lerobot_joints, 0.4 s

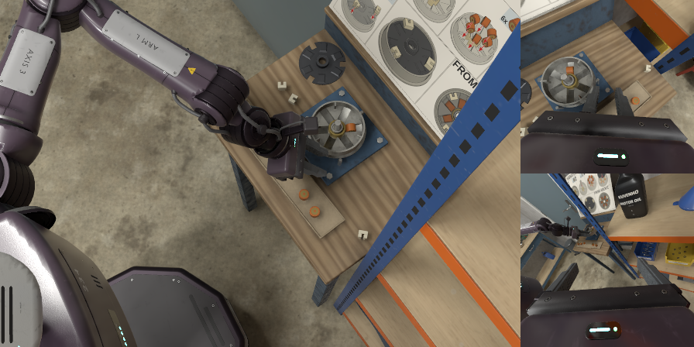R joints 83 128 -70 121 -50 56 -88, 348 -391 316, 52 69 -51, 54 -72 -43, 110. L joints 95 51 -111 112 -37 -19 -71, 551 106 85, 51 -35 -79, -55 -84 1, 29. Torso joints 727. Base. Camera 332 -192 1291, 9 26 -96, 89 -46 -4
{"right_j1.pos": 82.6, "right_j2.pos": 127.7, "right_j3.pos": -69.5, "right_j4.pos": 121.0, "right_j5.pos": -49.5, "right_j6.pos": 56.2, "right_j7.pos": -88.2, "right_grip.pos": 100, "left_j1.pos": 94.7, "left_j2.pos": 51.1, "left_j3.pos": -111.1, "left_j4.pos": 111.8, "left_j5.pos": -36.6, "left_j6.pos": -18.5, "left_j7.pos": -70.6, "left_grip.pos": 26, "t1.pos": 727.3, "forward.pos": 0.0, "left.pos": 0.0, "turn_left.pos": 0.0}

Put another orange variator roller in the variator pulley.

{"right_j1.pos": 82.6, "right_j2.pos": 127.6, "right_j3.pos": -69.5, "right_j4.pos": 121.0, "right_j5.pos": -49.5, "right_j6.pos": 56.1, "right_j7.pos": -88.2, "right_grip.pos": 100, "left_j1.pos": 86.6, "left_j2.pos": 58.5, "left_j3.pos": -116.7, "left_j4.pos": 121.0, "left_j5.pos": -13.2, "left_j6.pos": -26.6, "left_j7.pos": -88.7, "left_grip.pos": 26, "t1.pos": 727.2, "forward.pos": 0.0, "left.pos": 0.0, "turn_left.pos": 0.0}
